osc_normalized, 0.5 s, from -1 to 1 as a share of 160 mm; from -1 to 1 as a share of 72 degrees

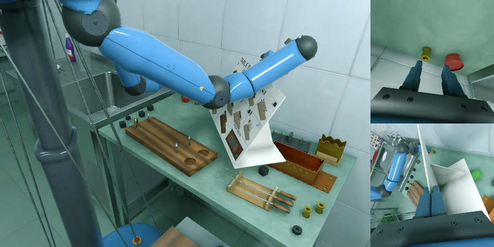R 617 46 351, -24 75 -62, 85 -13 -50, 7. L 502 527 72, 28 40 -87, -81 58 1, 43. Base. Camera 132 -819 704, 20 83 -51, 97 -23 0

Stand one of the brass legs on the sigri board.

[0.000, 0.000, 0.000, 0.000, 0.000, 0.000, 1.00, 0.118, 0.003, 0.001, 0.007, -0.003, -0.073, 0.08, 0.000, 0.000, 0.000]
